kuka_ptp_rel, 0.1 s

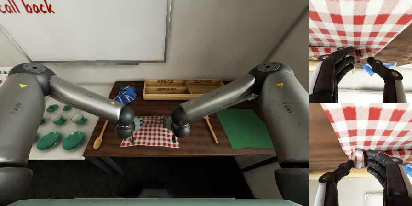R joints 100 22 -124 126 -69 -50 103, 518 -112 43, 66 1 -75, -1 100 0, 30, tips 0 -24 145, 23 22 147, 0 23 146, -23 23 146. L joints 100 24 -125 127 -67 -52 101, 519 127 42, 67 0 -74, 0 100 0, 30, tips 0 25 145, 23 -23 147, 0 -23 146, -23 -23 147. Torso joints 686. Base. Head 0 46. Camera 136 0 613, 69 0 -72, 0 -100 0

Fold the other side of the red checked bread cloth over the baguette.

R: GRIP(30.4)
L: PTP_REL {A1 0.03, A2 0.28, A3 -0.10, A4 0.23, A5 0.09, A6 -0.14, A7 -0.12}
L: GRIP(30.9)
